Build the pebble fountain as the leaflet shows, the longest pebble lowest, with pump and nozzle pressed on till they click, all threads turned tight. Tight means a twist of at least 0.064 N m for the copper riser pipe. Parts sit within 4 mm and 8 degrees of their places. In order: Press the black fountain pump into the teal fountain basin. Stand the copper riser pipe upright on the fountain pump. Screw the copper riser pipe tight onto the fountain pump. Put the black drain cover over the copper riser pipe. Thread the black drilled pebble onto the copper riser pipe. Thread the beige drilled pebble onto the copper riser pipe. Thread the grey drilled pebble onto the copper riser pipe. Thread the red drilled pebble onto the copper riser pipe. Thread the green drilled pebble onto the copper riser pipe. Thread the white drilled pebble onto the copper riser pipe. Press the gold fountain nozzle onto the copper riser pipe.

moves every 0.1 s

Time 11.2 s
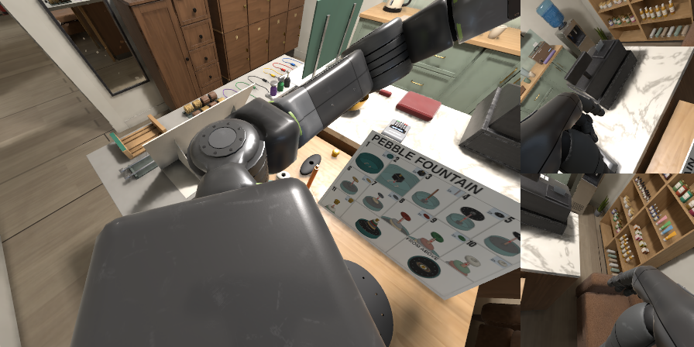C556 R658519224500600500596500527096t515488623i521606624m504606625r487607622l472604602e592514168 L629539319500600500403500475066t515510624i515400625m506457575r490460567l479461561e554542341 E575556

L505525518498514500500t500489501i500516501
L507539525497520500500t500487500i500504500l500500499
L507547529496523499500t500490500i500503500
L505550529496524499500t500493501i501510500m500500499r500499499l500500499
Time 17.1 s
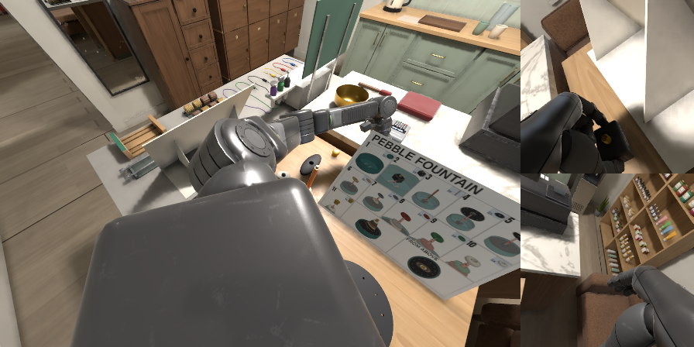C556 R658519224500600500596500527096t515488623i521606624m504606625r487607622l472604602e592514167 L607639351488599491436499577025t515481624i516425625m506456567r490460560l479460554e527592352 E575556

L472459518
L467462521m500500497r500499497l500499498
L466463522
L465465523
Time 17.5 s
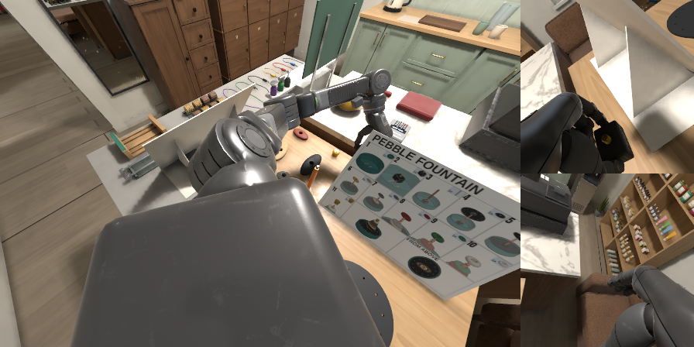C556 R658519224500600500596500527096t515488623i521606624m504606625r487607622l472604602e592514167 L596625358488599491436500577025t514481624i516425625m506456564r490459557l479459552e515585361 E575556

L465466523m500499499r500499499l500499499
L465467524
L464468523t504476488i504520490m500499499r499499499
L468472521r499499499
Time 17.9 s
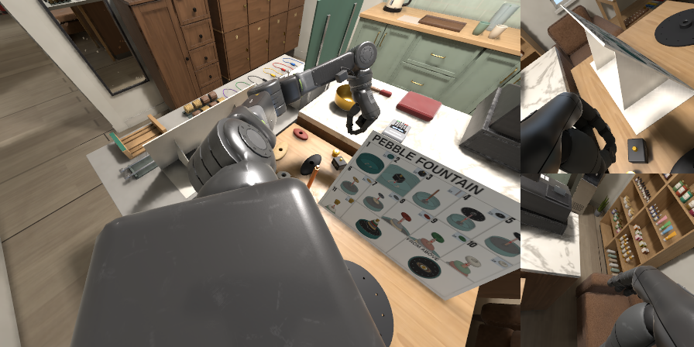C556 R658519224500600500596500527096t515488623i521606624m504606625r487607622l472604602e592514167 L581611369488599490436500577000t515460619i518452618m506455563r490458556l478458551e504579366 E575556

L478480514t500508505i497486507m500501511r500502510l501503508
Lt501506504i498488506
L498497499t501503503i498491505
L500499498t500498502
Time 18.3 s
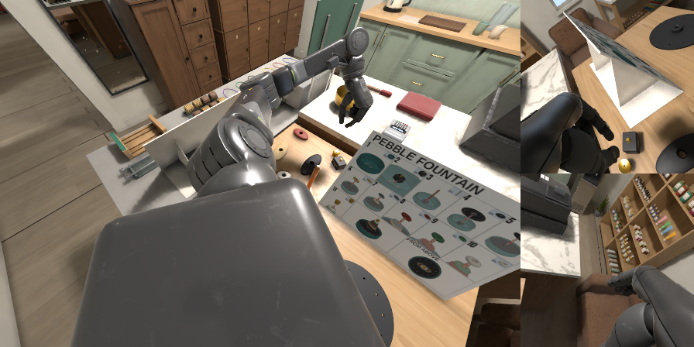C556 R659519224500600500596500527096t515488623i521606624m504606625r487607622l472604602e592514167 L575606373488599490436500577001t515465624i516441625m506457573r490460566l479461559e501576367 E575556

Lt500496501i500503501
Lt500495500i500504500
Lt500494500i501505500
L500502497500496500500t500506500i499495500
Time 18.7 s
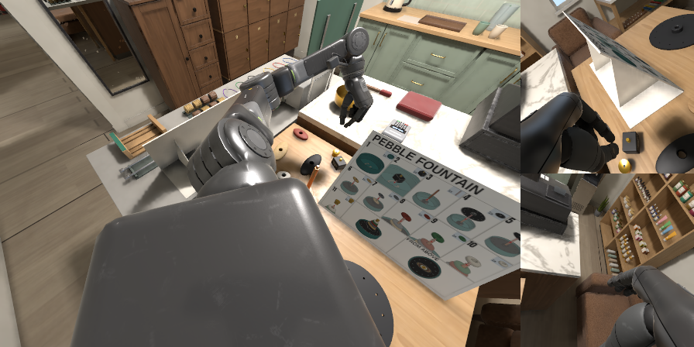C556 R658519224500600500596500527096t515488623i521606624m504606625r487607622l472604602e592514167 L575606373488599490436500577000t515460624i516445626m506456574r490460566l479461559e501576367 E575556

L503510494499487501500t500513500i499488500
L506517491499479501500t500519500i499483500
L507521490498474501500t500519500i499482500
L507523490498472501500t500518500i500483500
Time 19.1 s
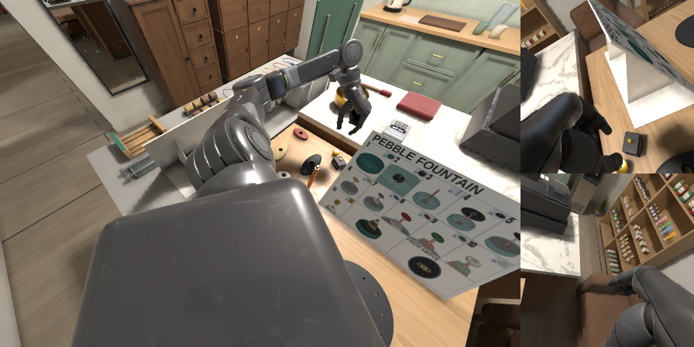C556 R658519224500600500596500527096t515488623i521606624m504606625r487607622l472604602e592514167 L577611371489598487422499562015t515474625i515432626m506456574r490460566l479461559e494577367 E575556

L508524490498471501500
L508524490498471500500
L507524490498471500500
L506525490497471500500
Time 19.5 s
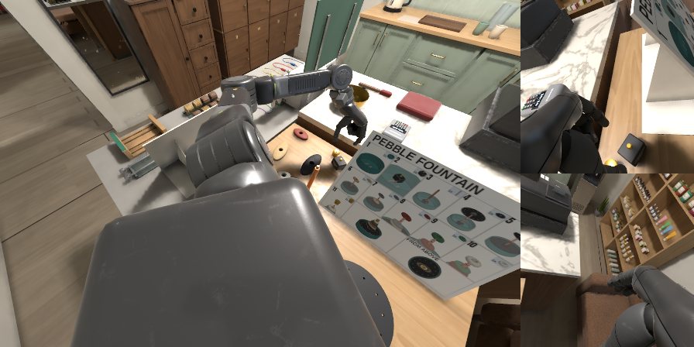C556 R659519224500600500596500527096t515488623i521606624m504606625r487607622l472604602e592514167 L581623367495598479402499521037t515489625i515418626m506456574r490460566l479461559e485577367 E575556

L505525491497471500500
L504524492497472499500
L503522494498475499500
L501517496499481499500
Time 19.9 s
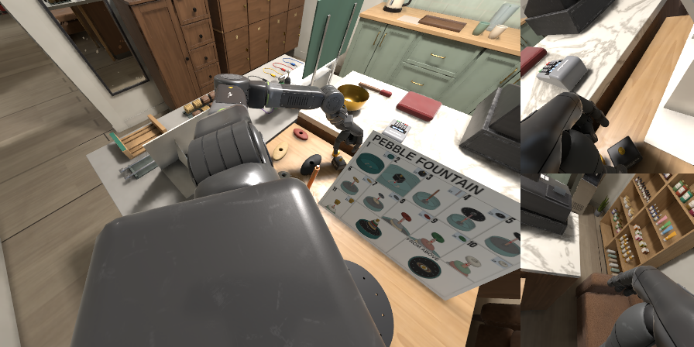C556 R659519224500600500596500527096t515488623i521606624m504606625r487607622l472604602e592514167 L584633364504597475402500483037t515489625i515418626m506456574r490460566l479461559e480576367 E575556

L500508498499490499500
hold
L500498499
hold
L499500499
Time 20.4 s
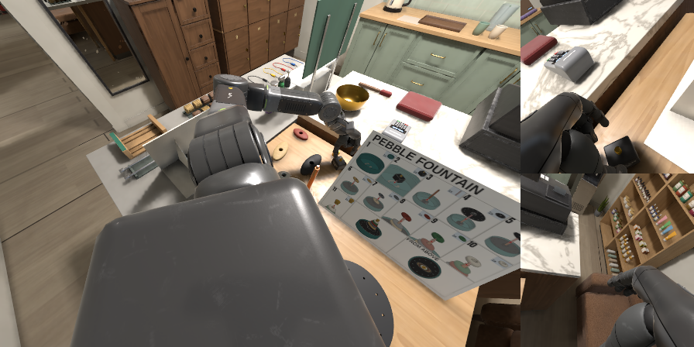C556 R659519224500600500596500527096t515488623i521606624m504606625r487607622l472604602e592514167 L584635364507596475403500474037t515489625i515418626m506456574r490460566l479461559e480576367 E575556

L499508499501499501500
L500517499
L500521498
L500520499
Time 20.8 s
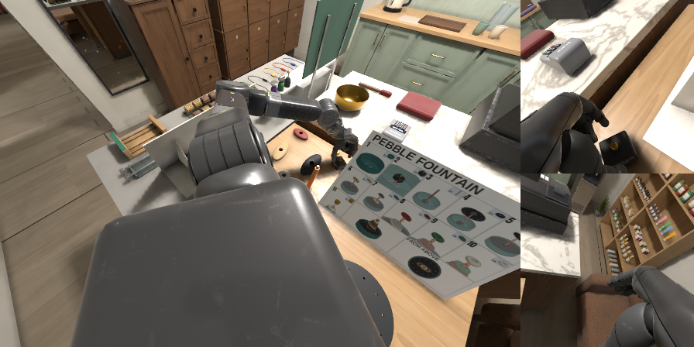C556 R659519224500600500596500527096t515488623i521606624m504606625r487607622l472604602e592514167 L584642364507597475404500473037t515489625i515418626m506456574r490460566l479461559e481580366 E575556

L499519498
L499517499
R499499498 L499511499
hold
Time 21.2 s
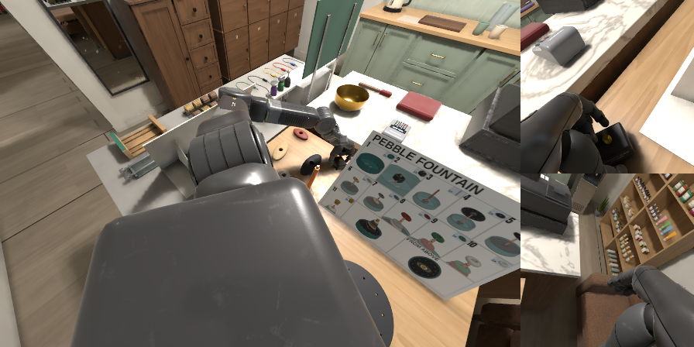C556 R659519224500600500596500527096t515488623i521606624m504606625r487607622l472604602e592514167 L584649364507597475404500473037t515489625i515418626m506456574r490460566l479461559e481584364 E575556

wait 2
Lt500493500i500504500
hold
L499498498i500505500
Lt500496500i500505500
